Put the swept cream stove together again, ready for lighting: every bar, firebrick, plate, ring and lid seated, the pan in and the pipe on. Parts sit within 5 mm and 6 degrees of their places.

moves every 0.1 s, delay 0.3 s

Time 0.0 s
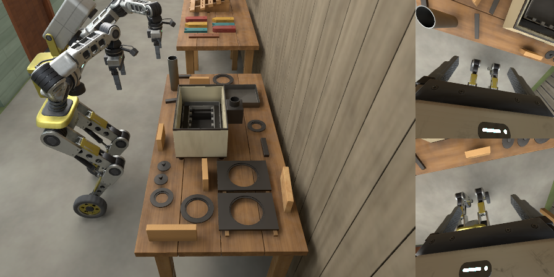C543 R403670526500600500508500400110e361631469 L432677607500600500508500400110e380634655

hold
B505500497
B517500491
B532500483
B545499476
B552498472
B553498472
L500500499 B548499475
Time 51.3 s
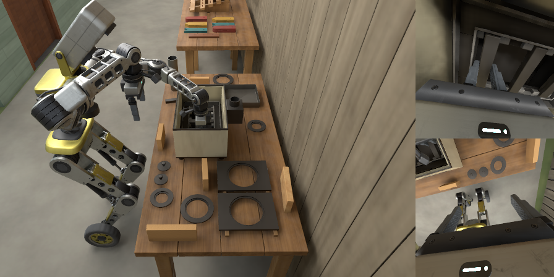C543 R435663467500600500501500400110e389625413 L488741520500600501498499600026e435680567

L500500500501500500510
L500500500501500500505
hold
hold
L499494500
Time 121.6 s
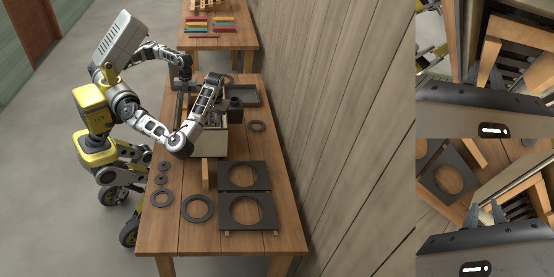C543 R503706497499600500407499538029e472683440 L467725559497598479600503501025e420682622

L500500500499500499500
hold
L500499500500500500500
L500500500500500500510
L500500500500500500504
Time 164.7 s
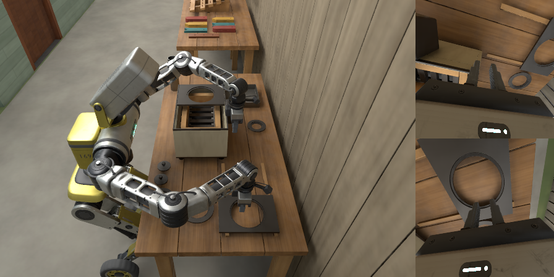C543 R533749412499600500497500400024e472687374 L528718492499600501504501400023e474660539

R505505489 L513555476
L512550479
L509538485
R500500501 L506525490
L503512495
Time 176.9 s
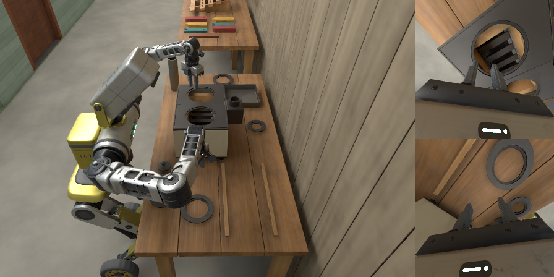C543 R486739449500600501445501416056e473674378 L477704569501600499574499433030e417679597

R499529470499509500500
R499521478499507500500
R499512487500504500500
hold
hold
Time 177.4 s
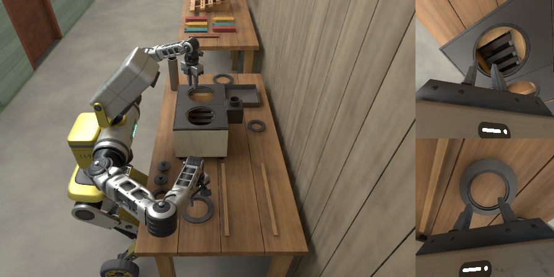C543 R485757430500600501430501429056e464683364 L477704569501600499575499434030e417679597

hold
hold
R501508499499499500500
R502516498
R501518498499499501500
R500513499500499500500
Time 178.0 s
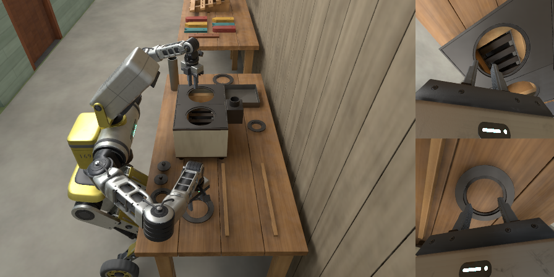C543 R486759429501600500430501429056e464684363 L477704569501600499575499434030e417679597

R500507500
R500503500500500500518
hold
hold
hold
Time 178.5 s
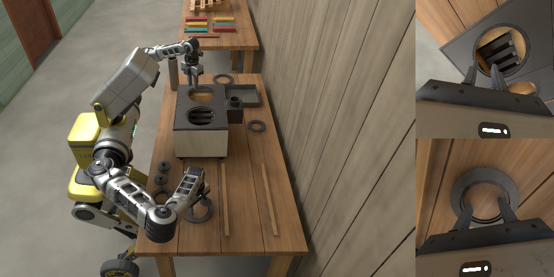C543 R486765429500600500430500428058e465687364 L477704569501600499575499434030e417679597

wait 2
R500493500
R500486500
R501477500
R500474501
R500476501e497486499
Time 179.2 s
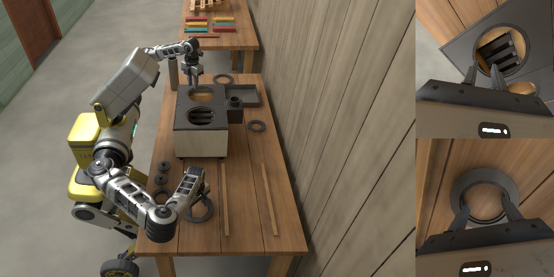C543 R486762428500600500430500428071e464686363 L477704569500600499575499434030e417679597

R500481500
R500488500
hold
hold
hold
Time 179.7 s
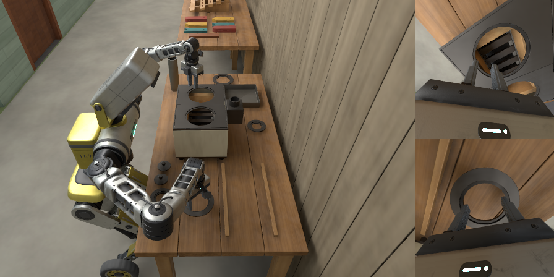C543 R486752428500600500430500428071e463680362 L477704569501600499575499434030e417679597

B499500500
B498500500
B497500500
B496500500
B495500500
B493500500
B492500500
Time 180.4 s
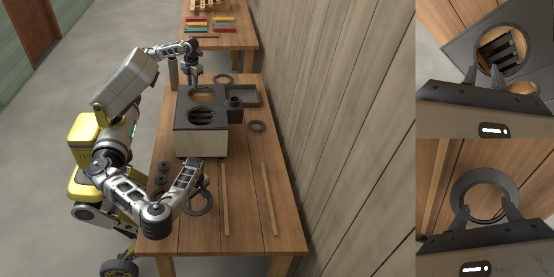C543 R485752429500600500430500428071e462680362 L476704569500600499575499434030e416679597

B491500500
B491500500
B490500500
B490500500
B490500500
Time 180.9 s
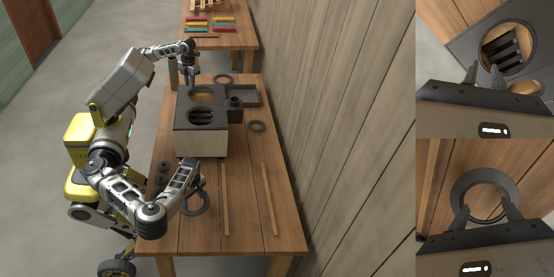C543 R481753428500600500430500428071e457680362 L472704569500600499575499434030e412679597

B490500500
B490500500
B491500500
B492500500
B492500500
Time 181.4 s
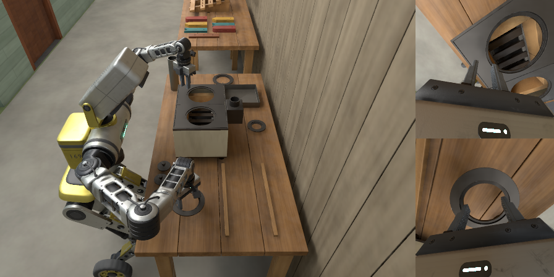C543 R475753428500600500430500428071e452680362 L467704569500600499575499434030e406679597

B493500500
B495500500
B496500500
hold
hold
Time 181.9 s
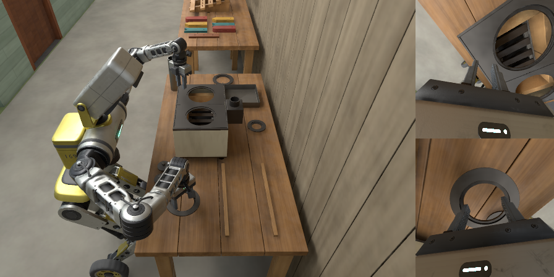C543 R471752428500600500430500428071e448680362 L462704569501600499575499434030e402679597

B499500500
B498500500
B496500500
B495500500
B494500500
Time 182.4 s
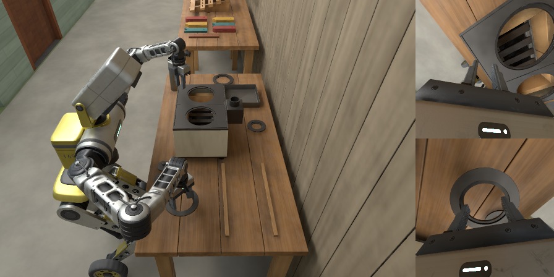C543 R470752428500600500430500428071e447680362 L461704569501600499575499434030e401679597

B493500500
B492500500
B491500500
B490500500
B490500500
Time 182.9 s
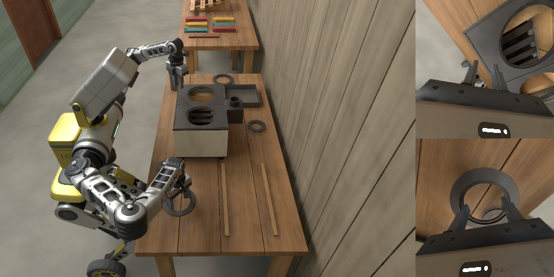C543 R466753428500600500430500428071e443680362 L458704569500600499575499434030e398679597

B490500500
B490500500
B490500500
B490500500
B491500500
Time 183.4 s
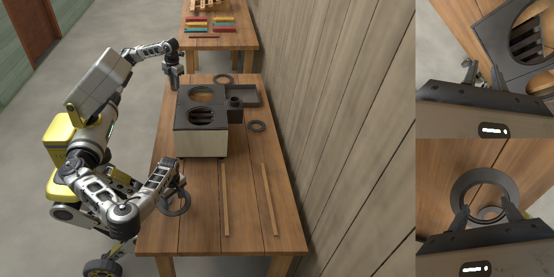C543 R461753428500600500430500428071e438680362 L452704569500600499575499434030e392679597

B492500500
B493500500
B495500500
B496500500
B497500500
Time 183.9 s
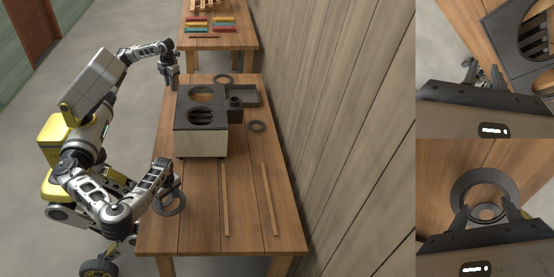C543 R456753428500600500430500428071e433680362 L448704569500600499575499434030e387679597

hold
B499500500
B497500500
B494500500
B492500500
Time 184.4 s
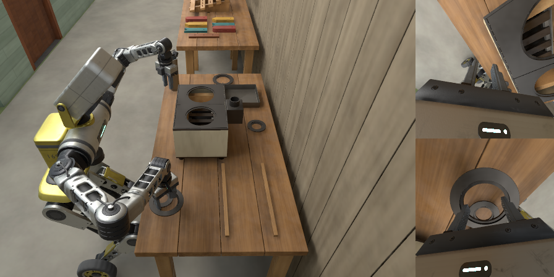C543 R455753428500600500430500428071e432680362 L446704569500600499575499434030e386679597

B492500500
B494500500
hold
B500500498
B501500496
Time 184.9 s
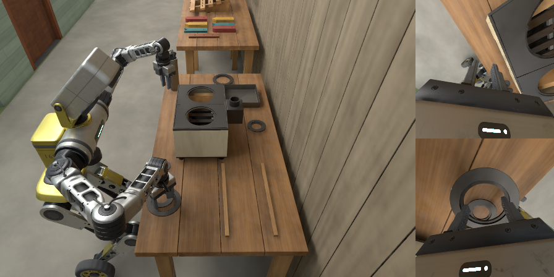C543 R451752428500600500430500428071e428680362 L442704569501600499575499434030e382679597

B500500494
B500500492
B500500490
B500500488
B500500486
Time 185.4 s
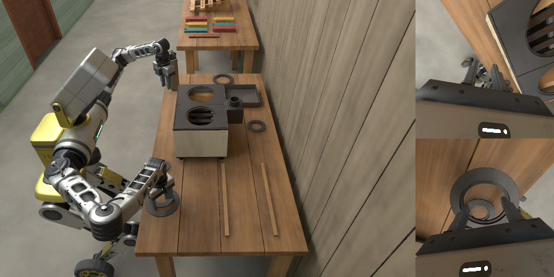C543 R450753427500600500429500429071e426680361 L444704568500600499574499432030e385679596

B500500484
B500500484
B500500484
B500500483
B500500483
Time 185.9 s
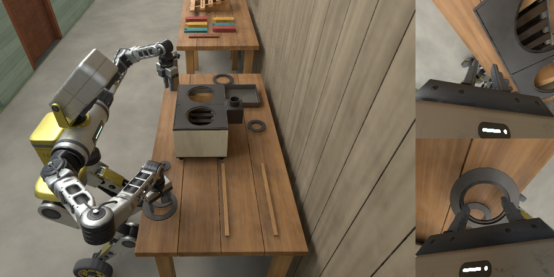C543 R448753422500600500426500433071e420680357 L449704563500600499570499429030e392679595

B500500484
B500500486
B500500487
B500500488
B500500490
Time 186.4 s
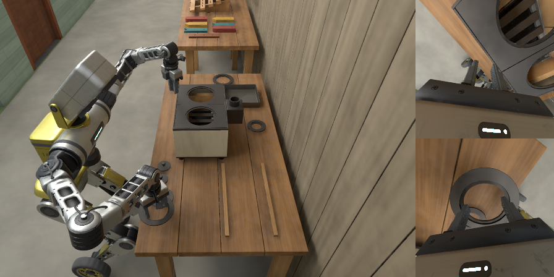C543 R445752416500600500422500438071e413680354 L455704557500600499565499424030e399679593

B500500492
B500500494
hold
hold
B500500498
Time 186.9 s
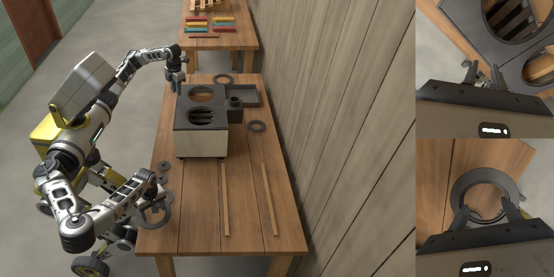C543 R443752414500600500419500441071e409680352 L458704554500600499562499422030e404679591

B500500495
B500500493
B500500491
B500500489
B500500487
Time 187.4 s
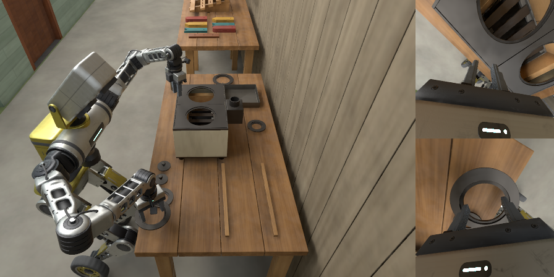C543 R442752412500600500419500442071e408680352 L459704552500600499561499421030e405679591

B500500486
B500500484
B500500484
B500500483
B500500483
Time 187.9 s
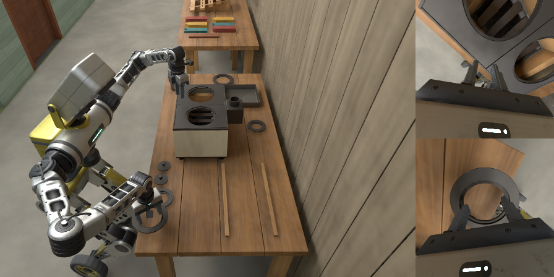C543 R440752409500600500416500446071e402680349 L463704548500600499558499418030e412679588

B500500484
B500500485
B500500486
B500500487
B500500489
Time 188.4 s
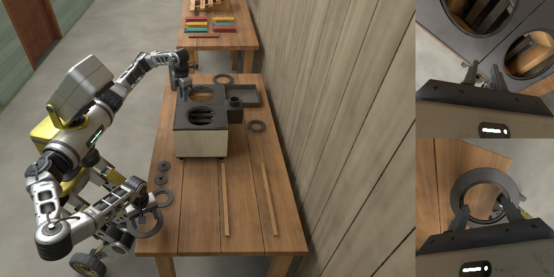C543 R435752404500600500413500452071e394680347 L468704541500600499552499415030e419679585

B500500490
B500500493
B500500495
hold
B500500499
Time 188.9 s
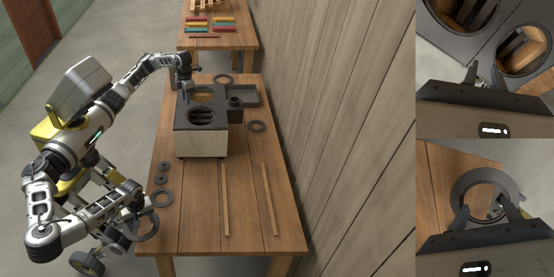C543 R433752401500600500411500455071e389680346 L471704537500600499549499413030e424679583

B500500498
B500500495
B500500492
B500500490
B500500488
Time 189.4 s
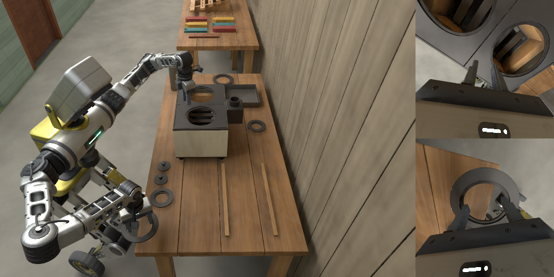C543 R432752400500600500410500456071e388680345 L472704535500600499548499412030e425679582

B500500486
B500500485
B500500484
B500500484
B500500484
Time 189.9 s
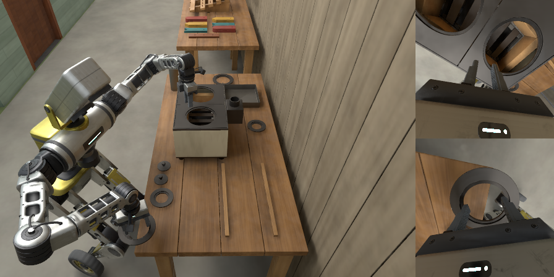C543 R429752397500600500408500460071e382680344 L475704530500600499543499410030e430679579

B500500484
B500500484
B500500484
B500500486
B500500488
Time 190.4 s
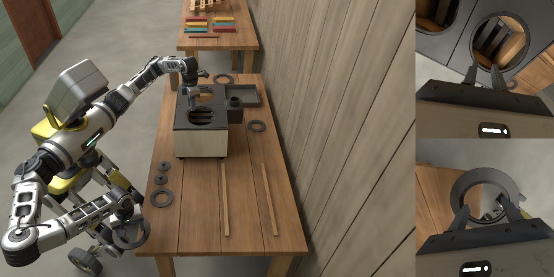C543 R424752393500600500406500466071e374680343 L479704523500600499538499407030e437679574

B500500490
B500500491
B500500493
hold
B500500499
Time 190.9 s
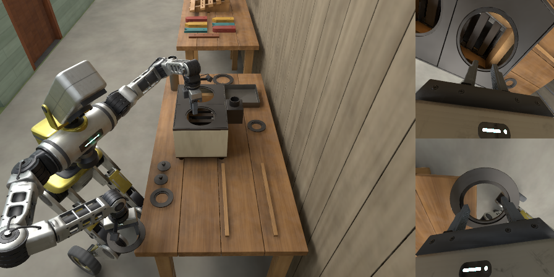C543 R421752390500600500405500470071e369680343 L481704518500600499534499406030e442679571

B500500498
B500500496
B500500494
B500500492
B500500489
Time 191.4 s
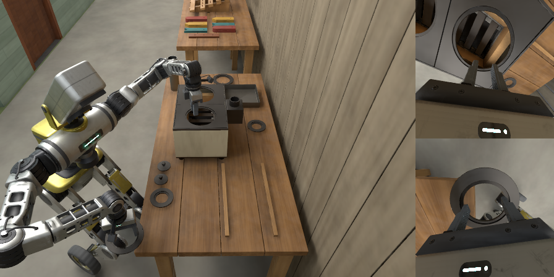C543 R420752389500600500404500472071e367680343 L481704516500600499532499405030e443679570

B500500487
B500500486
B500500485
B500500484
B500500484
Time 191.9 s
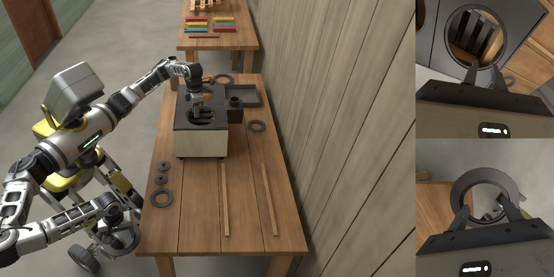C543 R416752387500600500403500476071e362680343 L483704511500600499528499404030e447679566

B500500483
B500500483
B500500484
B500500486
B500500487
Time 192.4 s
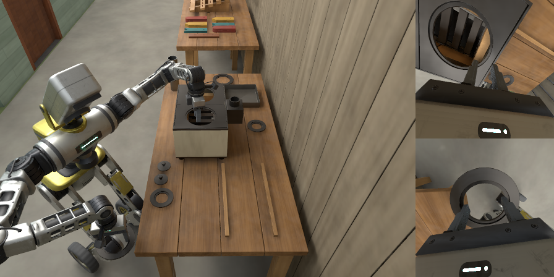C543 R411752383500600500402500482071e354680343 L486704503500600499522499402030e453679560

B500500488
B500500490
B500500492
B500500495
B500500497
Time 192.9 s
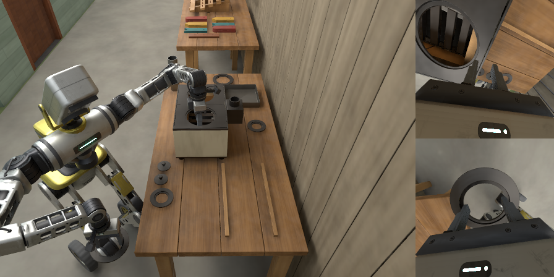C543 R407753381500600500401500486071e348680343 L487704497500600499518499402030e458679556

hold
B500500498
B500500496
B500500493
B500500490
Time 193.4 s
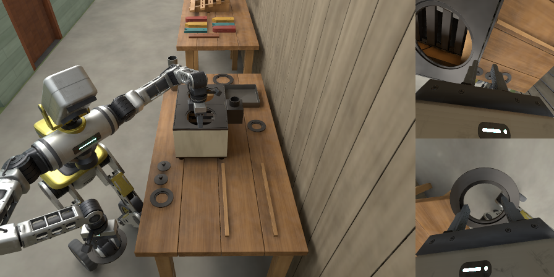C543 R406752380500600500401500488071e346680343 L488704495500600499516499401030e459679555

B500500488
B500500487
B500500486
B500500485
B500500484
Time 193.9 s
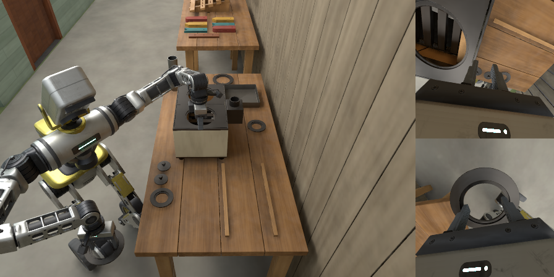C543 R403752379500600500400500491071e342680344 L489704491500600499513499401030e462679551

B500500483
B500500483
B500500484
B500500485
B500500486
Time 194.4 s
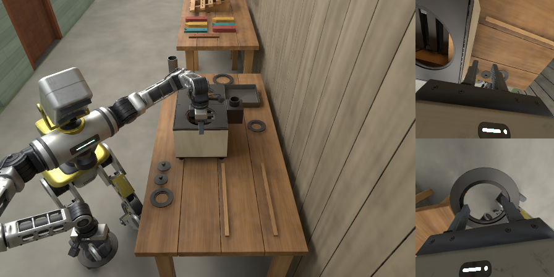C543 R397752376500600500400500498071e334680346 L490704482500600499506499400030e467679544

B500500487
B500500489
B500500491
B500500493
B500500495
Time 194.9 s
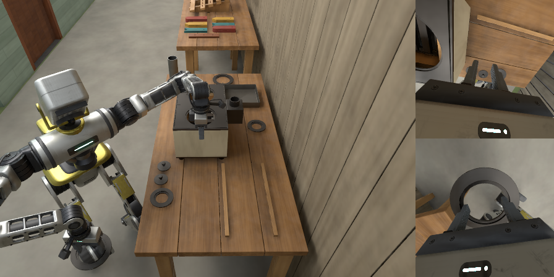C543 R392752375500600500400500503071e328680347 L490704476500600499501499400030e471679539

hold
B500500499
B500500497
B500500494
B500500492
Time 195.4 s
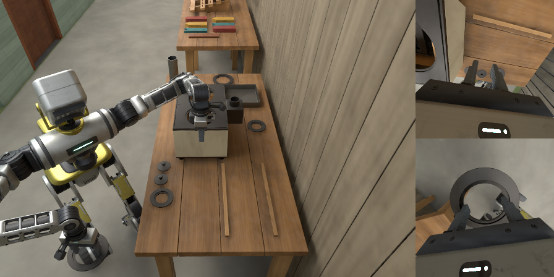C543 R390752374500600500400500505071e326680348 L491704474500600499499499400030e472679537

B500500490
B500500488
B500500486
B500500485
B500500485
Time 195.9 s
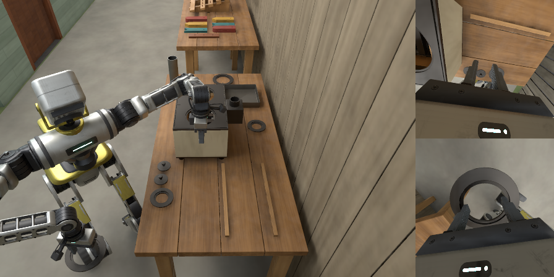C543 R388752373500600500400500508071e322680349 L491704470500600499497499400030e474679533

B500500484
B500500483
B500500483
B500500484
B500500485
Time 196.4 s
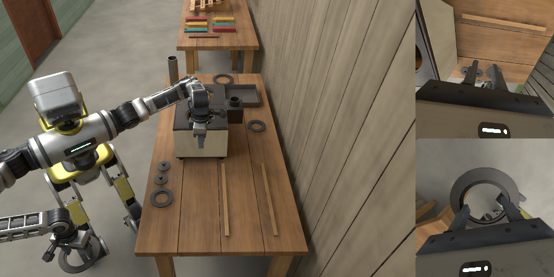C543 R382752372500600500401500514071e315680352 L490704461500600499490499400030e478679527

B500500487
B500500488
B500500490
B500500492
B500500494
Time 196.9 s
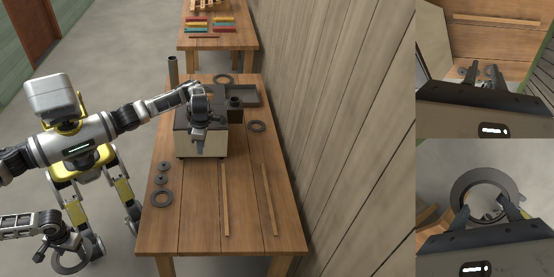C543 R377752371500600500402500519071e308680354 L490704455500600499485499401030e481679520

hold
B500500499
B500500498
B500500496
B500500493
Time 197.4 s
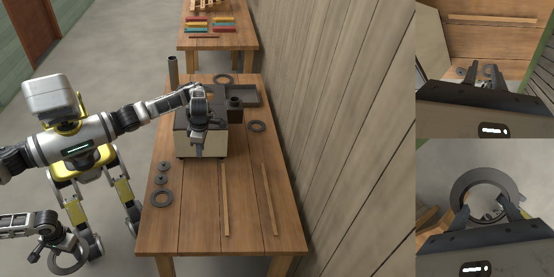C543 R374752371500600500402500521071e306680355 L490704452500600499483499401030e482679518

B500500491
B500500489
B500500487
B500500486
B500500485
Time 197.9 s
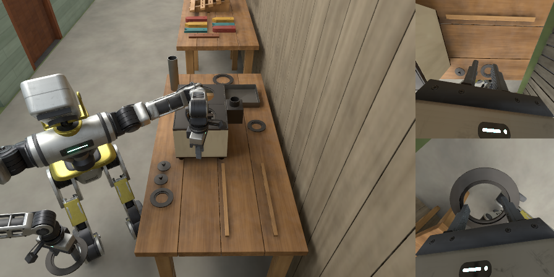C543 R372752370500600500403500524071e303680357 L489704448500600499480499402030e483679514

B500500484
B500500483
B500500483
B500500484
B500500485
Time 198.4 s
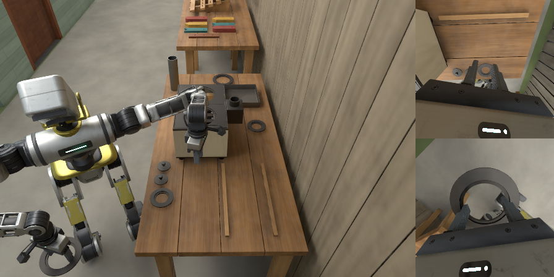C543 R366752370500600500405500530071e297680360 L488704441500600499474499403030e486679507

B500500485
B500500487
B500500489
B500500491
B500500492
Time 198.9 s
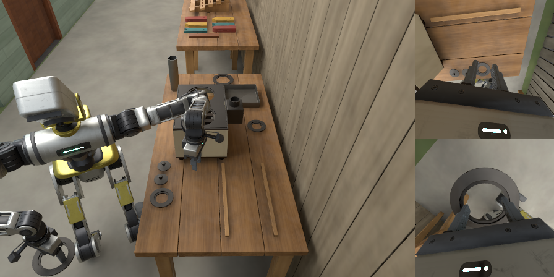C543 R360753370500600500406500535071e290680364 L486704434500600499469499405030e488679500

B500500495
B500500497
hold
B500500498
B500500495
